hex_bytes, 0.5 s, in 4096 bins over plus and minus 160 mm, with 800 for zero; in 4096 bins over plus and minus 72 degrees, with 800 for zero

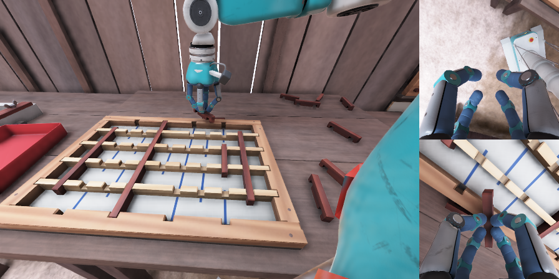R -17 202 409, 0 100 0, -99 0 17, 13, tips 0 -14 122, 12 0 121, 0 12 122, -15 0 123. L -435 52 -65, 1 100 -1, 39 0 92, 31, tips 0 22 123, 22 0 123, 0 -22 123, -22 0 123. Base. Head -43 38. Camera 278, 0 61 79, 100 0 0

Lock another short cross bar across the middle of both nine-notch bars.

DEF9FA8737FC807B2CFFF800800800800800800800800800800800800800800800800800800C08800800800800800800800800800800800800800800800800800
